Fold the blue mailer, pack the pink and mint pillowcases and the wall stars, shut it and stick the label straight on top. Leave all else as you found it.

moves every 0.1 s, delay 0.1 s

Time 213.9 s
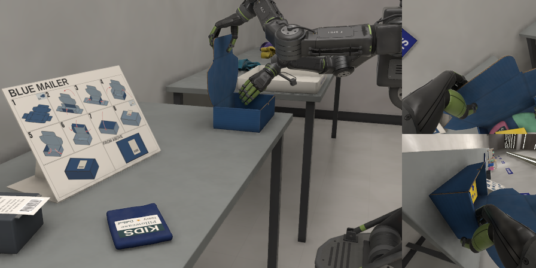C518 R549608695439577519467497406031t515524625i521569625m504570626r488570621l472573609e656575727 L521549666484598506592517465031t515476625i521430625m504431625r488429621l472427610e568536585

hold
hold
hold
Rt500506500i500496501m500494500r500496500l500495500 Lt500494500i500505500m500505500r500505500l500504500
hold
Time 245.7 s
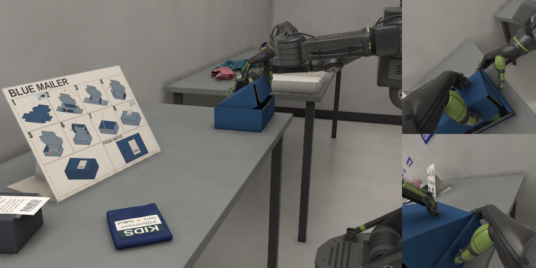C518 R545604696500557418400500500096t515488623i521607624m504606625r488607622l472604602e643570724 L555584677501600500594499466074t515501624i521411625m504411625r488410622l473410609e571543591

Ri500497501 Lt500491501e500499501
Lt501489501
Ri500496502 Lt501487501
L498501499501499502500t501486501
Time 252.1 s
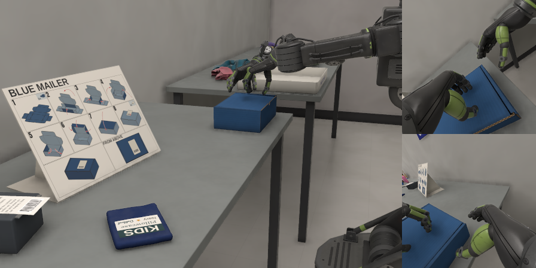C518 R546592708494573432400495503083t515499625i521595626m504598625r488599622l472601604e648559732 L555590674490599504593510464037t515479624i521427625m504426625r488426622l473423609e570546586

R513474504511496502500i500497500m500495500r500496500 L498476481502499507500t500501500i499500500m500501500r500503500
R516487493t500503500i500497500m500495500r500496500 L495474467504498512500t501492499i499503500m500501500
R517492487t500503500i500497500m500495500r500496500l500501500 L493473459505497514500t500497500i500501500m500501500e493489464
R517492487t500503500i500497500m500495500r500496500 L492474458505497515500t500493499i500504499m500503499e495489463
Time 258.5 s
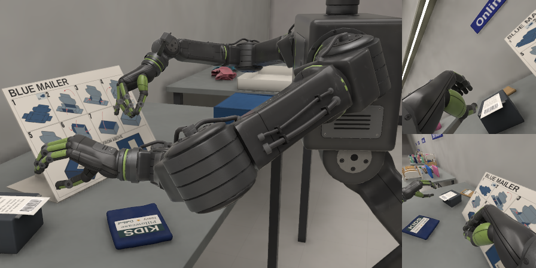C518 R456574526510582443404493473000t515541623i521551626m504549625r487551622l472588609e538549599 L427583443417556505556583497031t515476624i521430625m504430626r488429622l473427609e501551369

hold
L500502499
L500512501500500502500
Rt501503500i499497499 L500524504500499503500
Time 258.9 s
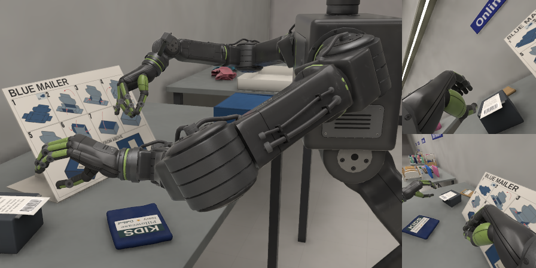C518 R456574526510582443404493473000t515541623i521551626m504549625r487551622l472588609e538549599 L427584443417556505556583497031t515476624i521430625m504430626r488429622l473427609e501552370

L500530505501499504500
L498529505500499504500e495517515
Ri500497499 L491525503500499503500
L485519503
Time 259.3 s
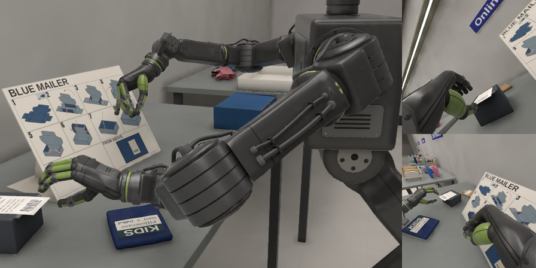C518 R456574526510582443404493473000t515541624i521551626m504549625r487551622l472588609e538549599 L426597445414551504551586497031t515476624i521430625m504430626r488429622l473427609e499560376

L485510502
L488502501
L489499500
L490498501
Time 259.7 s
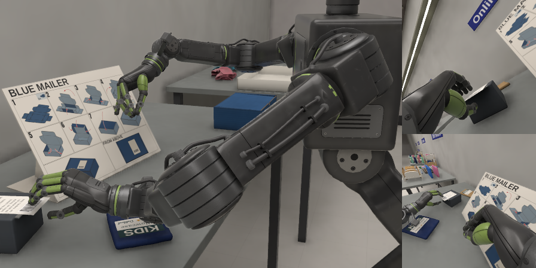C518 R455574526510582443404493473000t515541624i521551626m504549625r487551622l472588609e538549599 L419601446414551504551586498031t515476624i521430625m504430626r488429622l473427609e498562380

hold
L499499500
hold
hold
hold
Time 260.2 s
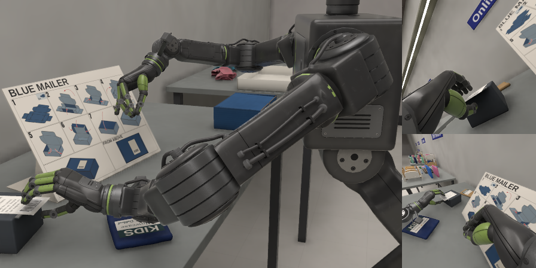C518 R456574526510582443404493473000t515541624i521551626m504549625r487551622l472588609e538549599 L417601446414551504551586498031t515476624i521430625m504430626r488429622l473427609e497562380

L501499499
hold
L501500499500500501500
Rt500503499
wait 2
Lt499499501i501502500m499502500
Lt500495500i501504499m500504499
Lt500494500
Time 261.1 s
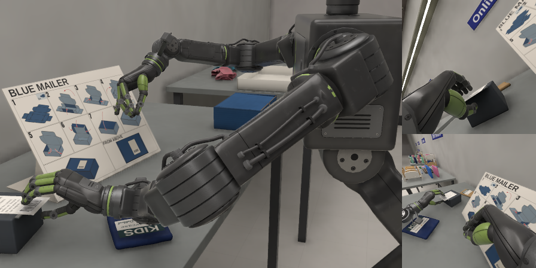C518 R456574526510582443404493473000t514541624i521551626m504549625r487551622l472588609e538549599 L417601446413550504550587498030t515476625i521431625m503431626r488429622l473427609e497562380

Lt500493499i501504499m500504499
Lt501494499i500504499m500504499
Lt501494499i500504499m500504499
Lt501495499i500504499m500504498
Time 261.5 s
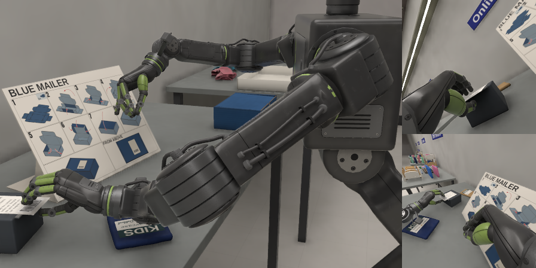C518 R456574526510582443404493473000t514541624i521551626m504549625r487551622l472588609e538549599 L417601446413550504550587498017t515468624i522436624m504437624r488429622l473427609e497562380

Lt501495500i500504499m500504499
Lt501496500i500504499m500504499
Lt501496500i499504499m501503499
Lt501495499i499503499m501503498
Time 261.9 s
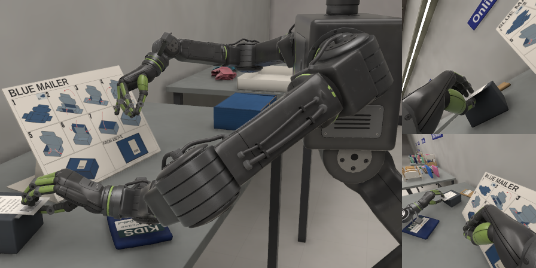C518 R456574526510582443404493473000t514541624i521551626m504549625r487551622l472588609e538549599 L417601446413550504550587498006t516463623i522441622m504441623r488429622l473427609e497562380

Lt501494499i499503499m500503498
Lt500501501i500503499m500503498
Lt501494498i500503499m500503498
Lt500493498i500503499m500503498
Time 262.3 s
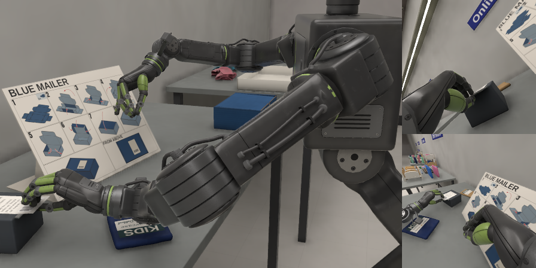C518 R456574526510582443404493473000t514541624i521551626m504549625r487551622l472588609e538549599 L417601446413550504550587498000t517460623i521444621m504444621r488429622l473427609e497562380

Li500503499m500503498
Lt499493497
hold
hold
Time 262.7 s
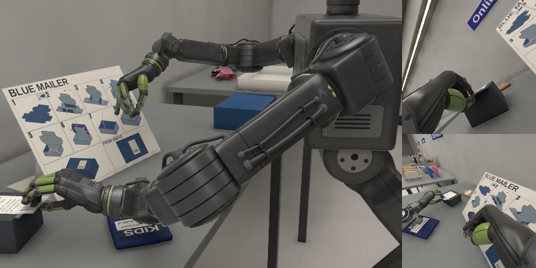C518 R456574526510582443404493473000t514541624i521551626m504549625r487551622l472588609e538549599 L417601446413550504550587498000t517458623i522445621m504444620r488429622l473427609e497562380

Lt500493498
hold
hold
L501496499
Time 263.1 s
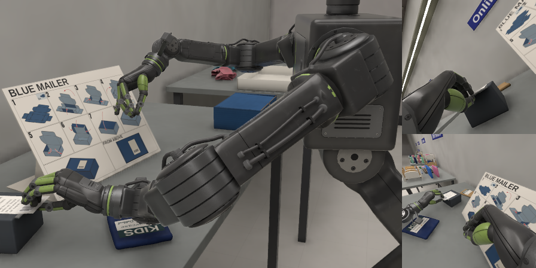C518 R456574526510582443404493473000t514541624i521551626m504549625r487551622l472588609e538549599 L417601446413550504550587498000t517457623i522445621m504444620r488429622l473427609e497562380

L501492499
L501490499e498493498
L501490499
L503487499
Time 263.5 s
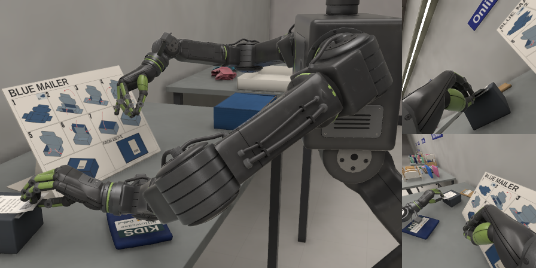C518 R455574526510582443404493473000t514541624i521551626m504549625r487551622l472588609e538549599 L417598446413550504550587498000t517457623i522445621m504445620r488429622l473427609e497560380

L505483499
L506481500
L506481499
L505481499
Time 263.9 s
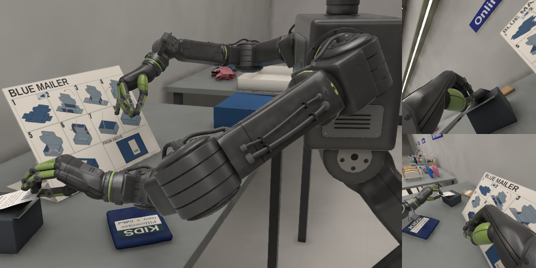C518 R456574526510582443404493473000t514541624i521551626m504549625r487551622l472588609e538549599 L419591446414550504550587498000t517457623i522445621m504445620r488429622l473427609e497557377

R500499499500499501500 L506481498e500489494
R494500495502496505500 L512481495500501502500
R488501490504492510500 L517480492500501505500
R486501487505490512500 L518482496501500506500
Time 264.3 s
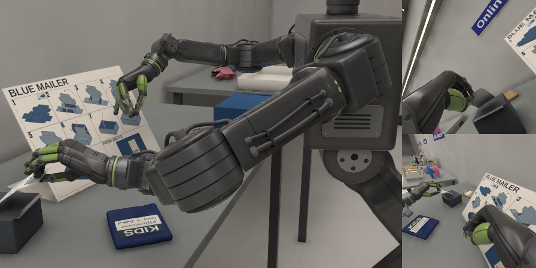C518 R453575525508583445406489469000t514541624i521551626m504549625r487551622l472588609e536551597 L423583445413548504548588497000t517457623i522445621m504445620r488429622l473427609e499553372

R485501488505489513500 L517484504501500506500
R485502489505489513500 L515489516500501505500
R485502489505490512500 L513492524e490505516
R485502489505490512500 L512494527500500502500e487505520
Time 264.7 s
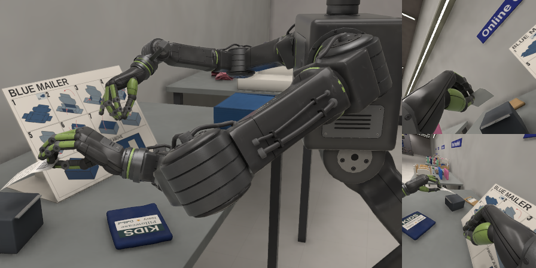C518 R446576520501588453416475452000t514541624i521551626m504549625r487551622l472588609e529554592 L429577448409541505541591498000t517457623i522445621m504445620r488429622l473427609e498555375

R485501489505490513500 L512494527500500502500e488507521
R486502488505490513500 L512495527e489508522
R486501488505489513500 L512495527500500501500e489507523
R486502489505489513500 L511495527500500502500e490508524
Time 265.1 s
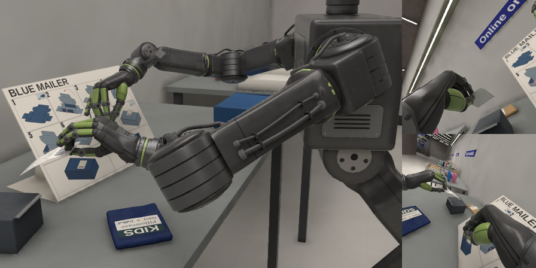C518 R439577516491591459430465438000t514541624i521551626m504549625r487551622l472588609e523556587 L434575460408540505540592498000t517457623i522445621m504445620r488429622l473427609e493558384

R486502489505490513500 L511495527e491508525
R486502489505490512500 L511495527e492507525
R487502489504490511500 L511495525500500501500e493506524
R492501493502494507500 L508497515e495503516
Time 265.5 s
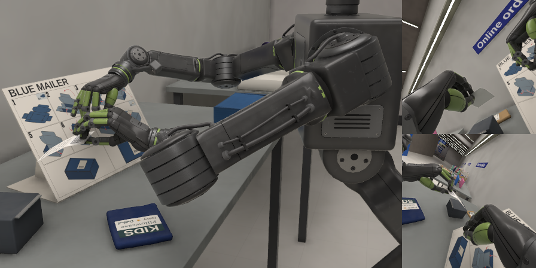C518 R432579512481591463448459425000t514541624i521551626m504549625r487551622l472588609e517558580 L439573472408538505538592498000t517457623i522445621m504445620r488429622l473427609e490561395

R498500497501498503500 L504498505e498501505
hold
hold
hold
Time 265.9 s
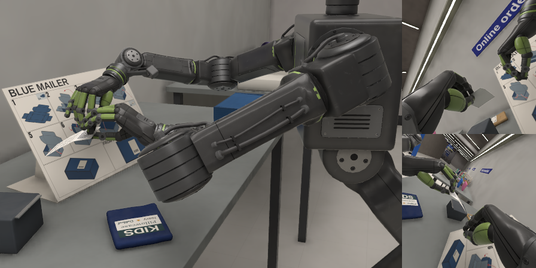C518 R430579510478591464453458422000t514541624i521551626m504549625r487551622l472588609e516559579 L440573475408538505538593498000t517457623i522445621m504445620r488429622l473427609e489561396

hold
R501499500
R501499501
hold
hold
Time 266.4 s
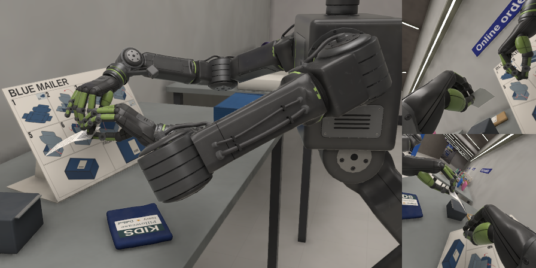C518 R430579511478591464453458423000t514541624i521551626m504549625r487551622l472588609e516559579 L440573475408538505538593498000t517457623i522445621m504445620r488429622l473427609e489561396

hold
B499498500
B498494499
B496489497
B493483496
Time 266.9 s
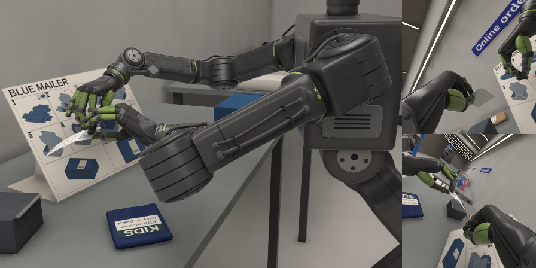C518 R431579513478591464453458423000t514541624i521551626m504549625r487551622l472588609e518559582 L441573477408538506538593498000t517457623i522445621m504445620r488429622l473427609e490561399

B490477495
B487471493
B485465492
B484460491
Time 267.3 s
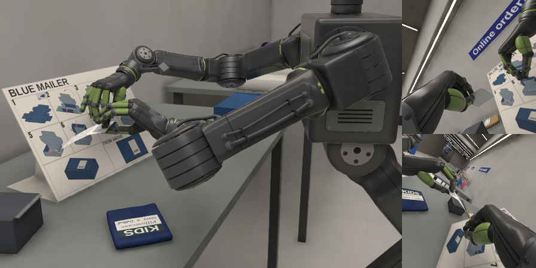C518 R439579527477591465451458424000t514541624i521551626m504549625r487551622l472588609e527559595 L448573491408538507538593497000t517457623i522445621m504445620r488429622l473427609e495561412

B482456490
B480452489
B478448488
B476445487
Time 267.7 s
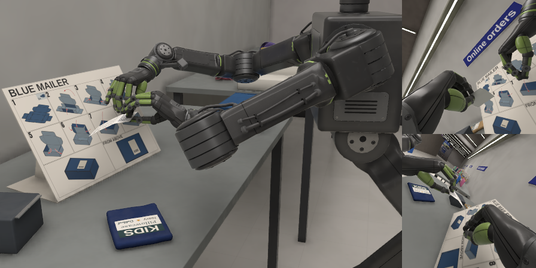C518 R451579551476591465449458425000t514541624i521551626m504549625r487551622l472588609e541559615 L459573515408538510537593496000t517457623i522445621m504445620r488429622l473427609e504561434

B474441486
B474438486
B473436485
B472435485
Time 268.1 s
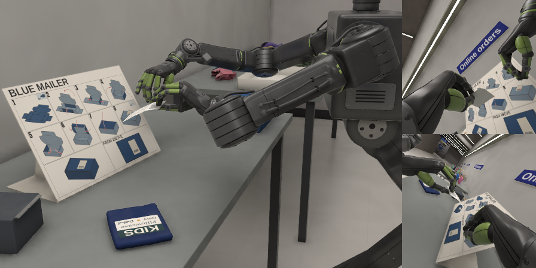C518 R470579582475591466445458428000t514541624i521551626m504549625r487551622l472588609e562559642 L476573546408538514537593494000t517457623i522445621m504445620r488429622l473427609e517561462

B471433485
B472433485
B472433484
B472434484
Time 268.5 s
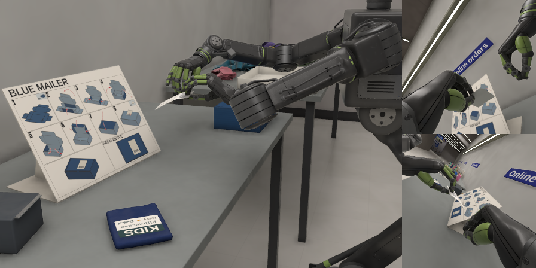C518 R491579615473591467442458430000t514541624i521551626m504549625r487551622l472588609e586559670 L495573578409538519537593492000t517457623i522445621m504445620r488429622l473427609e532561493

B472435485
B473436485
B473438486
B475441487
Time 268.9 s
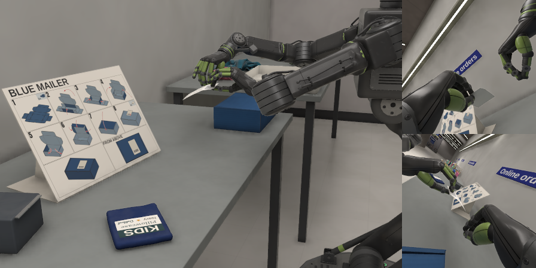C518 R513579645472591469439458433000t514541624i521551626m504549625r487551622l472588609e610559696 L516573608410538523536593490000t517457623i522445621m504445620r488429622l473427609e549561521

B476444487
B478448488
B479452489
B481456490
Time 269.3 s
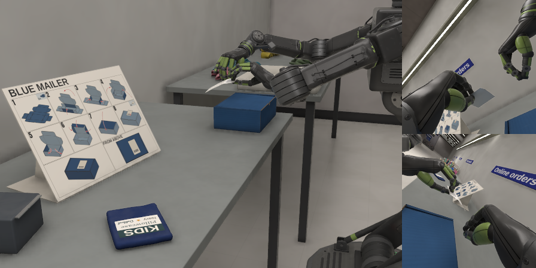C518 R531579669471591470437458435000t514541624i521551626m504549625r487551622l472588609e631559716 L533573632411538526536593489000t517457623i522445621m504445620r488429622l473427609e563561544

B483460490
B486465492
B488471493
B490476495
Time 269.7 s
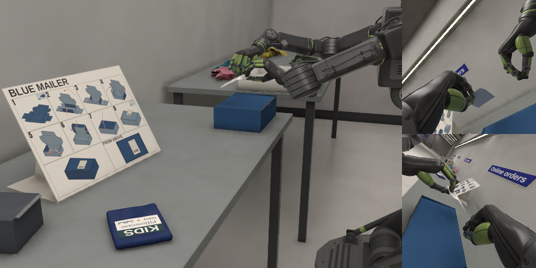C518 R545579685470591470435458437000t514541624i521551626m504549625r487551622l472588609e645559729 L545573648412538528536593488000t517457623i522445621m504445620r488429622l473427609e573561559

B493482496
B495488497
B497494498
hold
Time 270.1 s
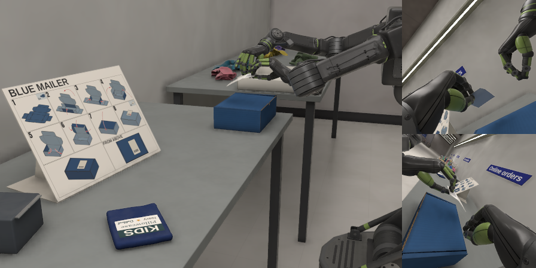C518 R550579691469591471434458438000t514541624i521551626m504549625r487551622l472588609e650559734 L550573653412538529536593488000t517457623i522445621m504445620r488429622l473427609e577561564

hold
hold
hold
hold
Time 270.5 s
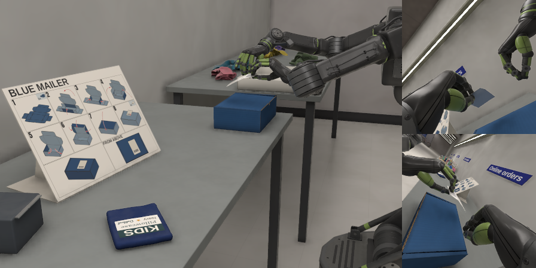C518 R549579690470591471434458437000t514541624i521551626m504549625r487551622l472588609e651559734 L550573653412538529536593488000t517457623i522445621m504445620r488429622l473427609e577561564

hold
hold
hold
R487508487 L502520510
R475516476 L504537519
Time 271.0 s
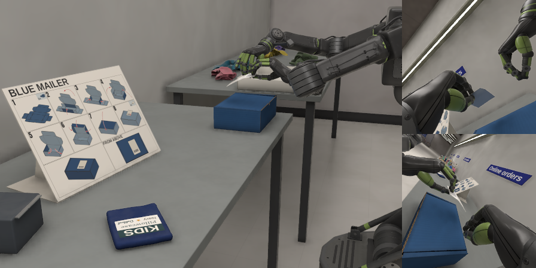C518 R549579690469591471434458438000t514541624i521551626m504549625r487551622l472588609e649560732 L550574653412537529536593488000t517457623i522445621m504445620r488429622l473427609e578563566

R481513481 L504528514e507515518
R494503493 L502508504
hold
hold
